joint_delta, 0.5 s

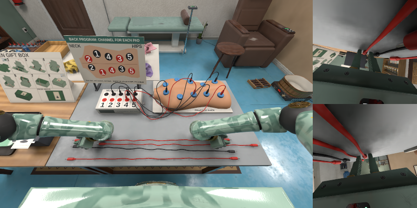R joints 70 36 -120 101 101 -140 47, 343 -357 15, 1 -82 -57, 100 1 0, 21. L joints 67 44 -116 102 94 -138 40, 340 400 15, 0 82 -57, -100 0 0, 21. Torso joints 366. Base. Head 0 53. Camera 129 0 595, 61 0 -79, 0 -100 0

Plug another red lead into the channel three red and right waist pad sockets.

R498503503504491504494479 L498497500496500501501479 B500500500
